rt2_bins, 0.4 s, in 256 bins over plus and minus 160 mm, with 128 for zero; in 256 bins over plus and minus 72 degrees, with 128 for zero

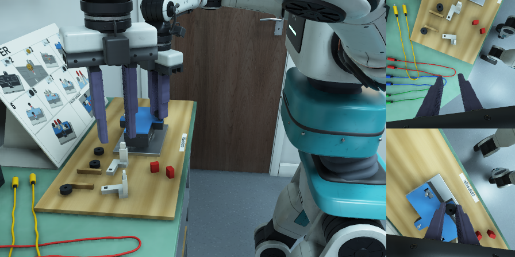R 452 -30 100, 0 0 -100, -79 61 0, 22. L 451 301 210, 0 0 -100, -84 -54 0, 34. Base. Camera 278 780 469, 9 -89 -45, -99 -11 3

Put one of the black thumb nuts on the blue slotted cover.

0 128 128 126 128 128 128 254 128 128 128 128 128 128 187 128 128 128
